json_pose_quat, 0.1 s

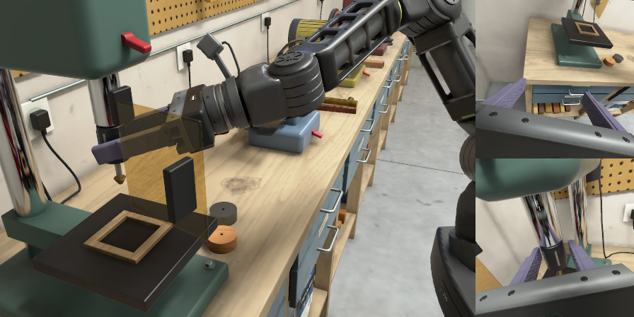R 708 -64 299, 96 1 -28, 1 -100 1, 54. L 476 264 174, 61 -54 -59, -65 -76 2, 110. Camera 542 460 536, -1 -89 -45, -100 3 -2
{"right": {"position": [0.708, -0.064, 0.299], "rotation": [0.000, -0.801, -0.006, -0.598], "gripper": 0.054}, "left": {"position": [0.476, 0.264, 0.174], "rotation": [0.166, 0.837, -0.304, 0.423], "gripper": 0.110}}

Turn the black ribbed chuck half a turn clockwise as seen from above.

{"right": {"position": [0.708, -0.063, 0.298], "rotation": [0.053, -0.798, -0.070, -0.597]}, "left": {"rotation": [0.165, 0.837, -0.304, 0.423]}}
